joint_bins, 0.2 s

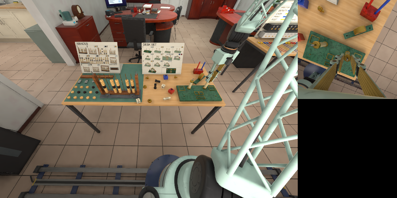R joints 24 34 105 0 41 -40, 711 -299 895, 0 0 -100, 28 -96 -1, 30. Torso joints 24. Base. Camera 56 210 1447, 62 1 -79, 1 -100 0

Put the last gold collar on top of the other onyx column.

128 129 129 128 127 128 30 128 128 128 128
